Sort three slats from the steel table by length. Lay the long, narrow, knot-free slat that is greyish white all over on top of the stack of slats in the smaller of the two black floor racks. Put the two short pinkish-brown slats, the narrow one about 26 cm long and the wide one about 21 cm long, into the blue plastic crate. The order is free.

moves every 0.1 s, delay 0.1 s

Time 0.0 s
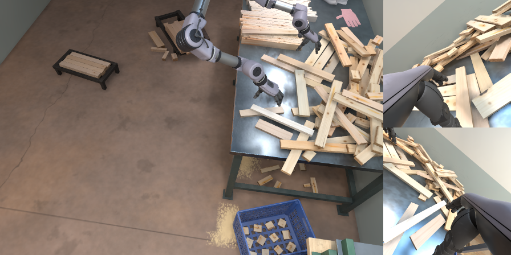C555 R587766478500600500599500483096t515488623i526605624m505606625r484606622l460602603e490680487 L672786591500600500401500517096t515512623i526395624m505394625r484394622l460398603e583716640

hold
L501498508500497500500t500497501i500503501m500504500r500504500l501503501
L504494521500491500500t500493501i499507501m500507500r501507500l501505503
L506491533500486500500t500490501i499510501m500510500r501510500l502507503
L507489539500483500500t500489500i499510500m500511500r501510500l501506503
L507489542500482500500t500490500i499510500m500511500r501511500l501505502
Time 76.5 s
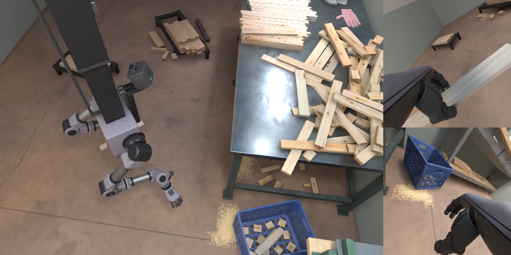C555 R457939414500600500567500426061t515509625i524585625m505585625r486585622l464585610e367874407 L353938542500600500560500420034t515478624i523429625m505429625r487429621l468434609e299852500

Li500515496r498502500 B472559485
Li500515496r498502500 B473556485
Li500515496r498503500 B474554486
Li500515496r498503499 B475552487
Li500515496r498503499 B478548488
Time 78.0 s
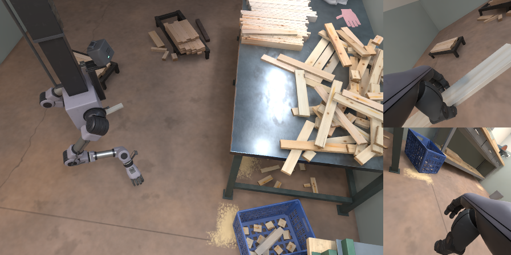C555 R395939451500600500558500418061t515509625i524585625m505585625r486585622l464585610e302874457 L306938590500600500550500413034t515478624i523429625m505429625r487429622l468434609e246852557

Li500515496r498503499
Li500515496r498503499 B499503499
Li500515496r498502500 B497506498
Li500515496r498502500 B495510497
Li500515496r498502500 B493514497
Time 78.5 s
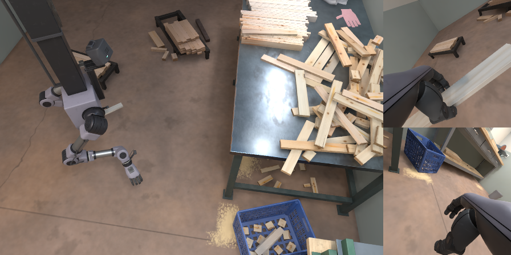C555 R393938452500600500557500418061t515509625i524585625m505585625r486585622l464585610e299874459 L305938591501600500549500413034t515478624i523429625m505429625r487428622l468434609e243852560

Li500515496r498503499 B491519495
Li500515496r498503499 B488524494
Li500515496r498503500 B486528493
Li500515496r498502500 B485531492
Li500515496r498502500 B483535491
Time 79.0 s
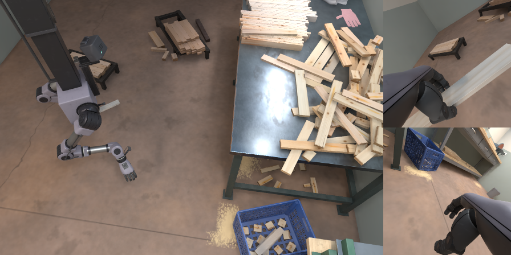C555 R383938459500600500556500417061t515509625i524585625m505585625r486585622l464585610e289874468 L298938600500600500548500412034t515478624i523429625m505429625r487429622l468434609e235852570

Li500515496r498503499 B481539490
Li500515496r498503499 B479542489
Li500515496r498503499 B478546488
Li500515496r498502500 B476550487
Li500515496r498502500 B475553487
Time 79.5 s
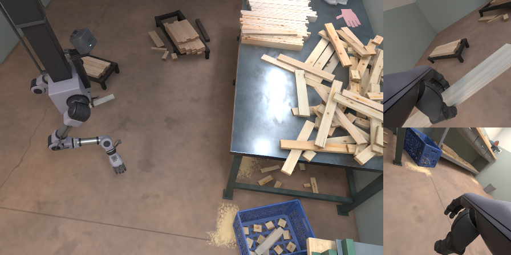C555 R361938475500600500552500415061t515509625i524585625m505585625r486585622l464585610e270874486 L282938620500600500544500410034t515478624i523429625m505429625r487429621l468434609e220852590

Li500515496r498502500 B473556486
Lt502473492i500515496r498503499 B473557486
Li500515496r498503499 B472559485
Li500515496r498503499 B470562484
Li500515496r498502500 B469564483
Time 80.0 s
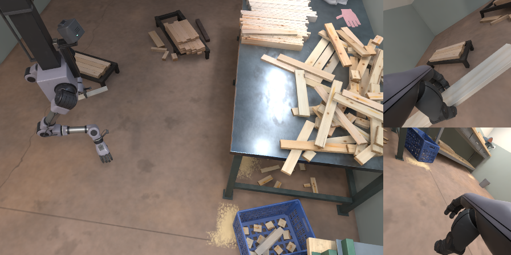C555 R334938497500600500548500412061t515509625i524585625m505585625r486585622l464585610e244874513 L263938646500600500539500408034t515478624i523429625m505429625r487429621l468434609e200852619

Li500515496r497502500 B469565483
Li500515496r498502500 B469566483
Li500515497r498503500 B468567483
Li500515497r498503499 B467569483
Lt503473492i500515496r498503499 B467568483
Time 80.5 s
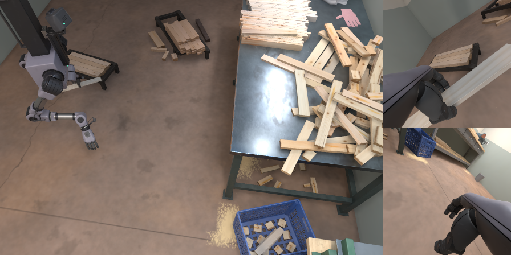C555 R307938522500600500542500409061t515509625i524585625m505585625r486585622l464585610e216874545 L245938675500600500534500406034t515478624i523429625m505429625r487428622l468434609e179852654

Lt503474493i500514496r498503499 B467569482
Lt503475493i500514496m500509497r498502500 B468569482
Li500513497r498502500 B468568483
Li500514497r498502500 B468567483
Lt502473492i500515496m500510497r498503500 B469565483
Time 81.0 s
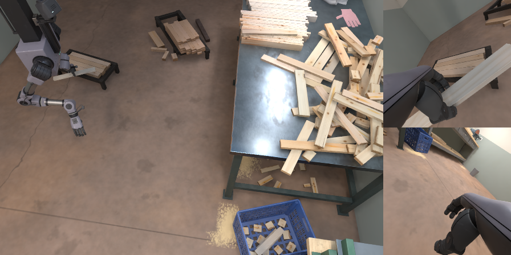C555 R275939556500600500536500407061t515509625i524585625m505585625r486585622l464585610e189874582 L224938712500600500527500404035t515478624i523429625m505429625r487428622l468434609e159852692

Li500515496r498503499 B469564483
Li500515496r498503499 B470562484
Li500515496r498503499 B471561485
Li500515496r498502500 B472559485
Li500515496r498502500 B473557486
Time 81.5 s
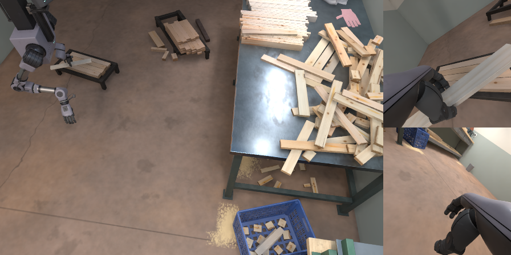C555 R250938585500600500530500405061t515509625i524585625m505585625r486585622l464585610e166874617 L209938744500600500521500402034t515478624i523429625m505429625r487429621l468434609e142852729

Li500515496r498502500 B474553487
Li500515496r498503499 B475552487
Li500515496r498503499 B477547487
Li500515496r498503499 B479544488
Li500515496r498502500 B480542489
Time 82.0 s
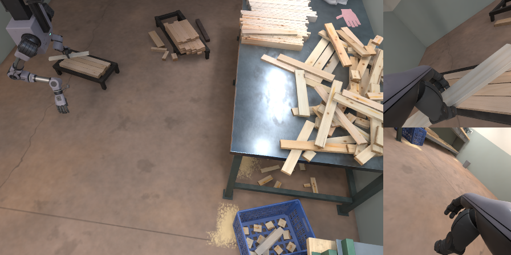C555 R231939611500600500525500403061t515509625i524585625m505585625r486585622l464585610e148874647 L198938772500600500516500401034t515478624i523429625m505429625r487428621l468434609e130852760

Lt503473492i500515496r498502500 B482537491
Li500515496r498502500 B484533492
Li500515496r498503500 B485530492
Li500515496r498503499 B487526493
Li500515496r498503499 B489521495
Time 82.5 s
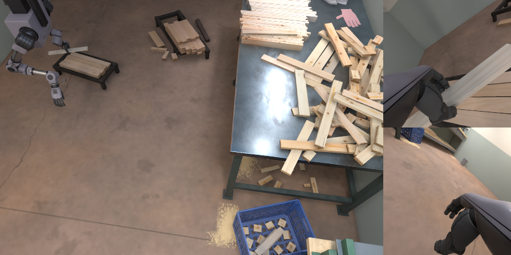C555 R221939626500600500522500403061t515509625i524585625m505585625r486585622l464585610e137874668 L192938789500600500513500401034t515478624i523429625m505429625r487428622l468434609e123852783

Li500515496r498503499 B492517496
Li500515496r498502500 B494514497
Li500515496r498502500 B496509498
Li500515496r498502500
Li500515496r498503500
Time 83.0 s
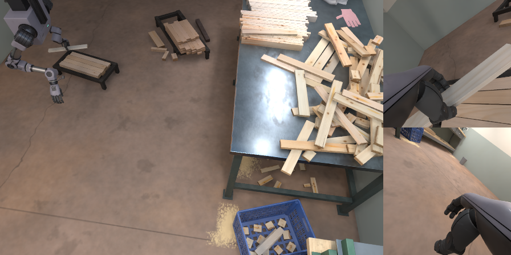C555 R215939635500600500521500402061t515509625i524585625m505585625r486585622l464585610e132874678 L189938798500600500511500401034t515478624i523429625m505429625r487428622l468434609e120852792

Li500515496r498503499
Li500515496r498503499
Li500515496r498503499
Li500515496r498502500
Li500515496r498502500
